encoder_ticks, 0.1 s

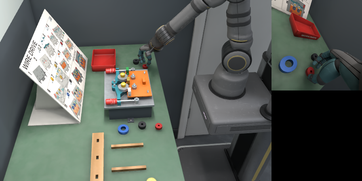R joints 18 5 -6 136 -71 21 100, 379 -196 854, 0 0 -100, 51 -86 0, 26, tips 12 20 104, 21 58 105, 4 59 105. Torso joints 484. Base. Camera 507 832 1583, -6 -75 -66, -100 8 0
2249,2104,1979,3599,1243,2291,3183,26,12,20,104,21,58,105,4,59,105,484,0,0,2048

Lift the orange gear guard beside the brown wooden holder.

2237,1997,1996,3604,1445,2321,2925,26,13,21,104,20,59,105,5,59,105,484,0,0,2048
